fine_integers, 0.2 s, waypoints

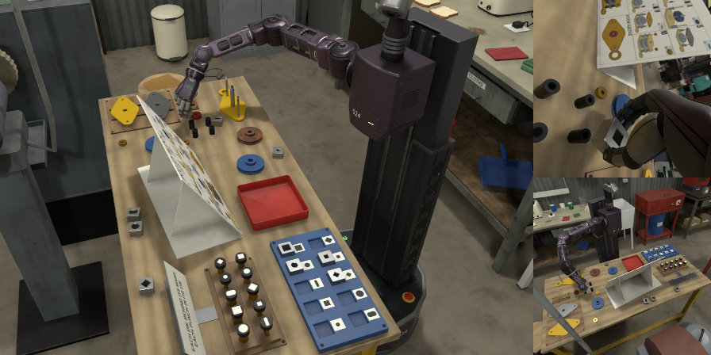R 444 -533 899, 21 -23 -95, 75 66 0, 30, tips 12 14 105, 21 57 106, 6 57 105, -8 33 50, -18 33 45. Base. Camera 1032 840 1843, -43 -63 -65, -83 56 1
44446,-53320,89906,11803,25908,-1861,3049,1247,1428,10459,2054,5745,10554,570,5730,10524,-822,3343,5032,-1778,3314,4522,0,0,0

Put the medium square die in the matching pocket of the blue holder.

43801,-48870,91040,11114,26189,-1738,1563,1450,3898,9849,1881,4506,10216,454,4583,10116,-826,3348,4916,-1766,3387,4408,7,-9,-1
